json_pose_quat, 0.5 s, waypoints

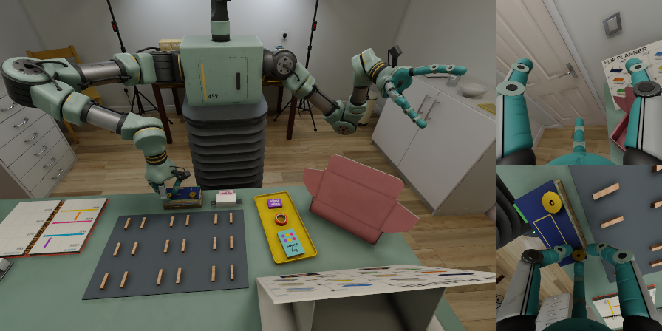R 362 -213 60, 0 0 -100, 57 -82 0, 27, tips 0 -21 146, 19 11 146, -19 11 147. L 438 488 394, 98 17 -7, 17 -98 7, 142, tips 0 82 147, 71 -41 147, -71 -41 147. Base. Camera 914 -15 627, -76 10 -64, 12 99 1
{"right": {"position": [0.362, -0.213, 0.060], "rotation": [0.001, 0.954, 0.298, -0.001], "gripper": 0.027, "thumb": [0.000, -0.021, 0.146], "index": [0.019, 0.011, 0.146], "middle": [-0.019, 0.011, 0.147]}, "left": {"position": [0.438, 0.488, 0.394], "rotation": [0.032, -0.727, -0.089, -0.681], "gripper": 0.142, "thumb": [0.000, 0.082, 0.147], "index": [0.071, -0.041, 0.147], "middle": [-0.071, -0.041, 0.147]}, "base": [0.000, 0.000, 0.000]}

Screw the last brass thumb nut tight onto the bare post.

{"right": {"position": [0.361, -0.213, 0.061], "rotation": [-0.002, 0.660, 0.752, 0.001], "gripper": 0.029, "thumb": [0.000, -0.022, 0.147], "index": [0.020, 0.012, 0.146], "middle": [-0.020, 0.011, 0.147]}}
